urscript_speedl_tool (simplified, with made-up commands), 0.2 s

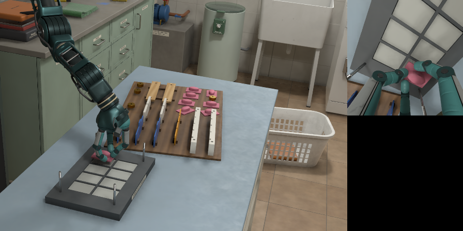R -125 748 1257, 1 100 0, -97 1 26, 23, tips 0 -2 149, 25 14 152, -25 14 152. Base. Camera 800, 3 44 90, 100 -8 0

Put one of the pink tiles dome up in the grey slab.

speedl(in_tool([0.007, 0.003, 0.012, -0.02, -0.01, 0.03]), a=5)
rq_move(241)
set_thumb([0.000, 0.000, 0.000])
set_index([0.000, 0.000, 0.000])
set_middle([0.000, 0.000, 0.000])
set_base([0.000, 0.000, 0.00])
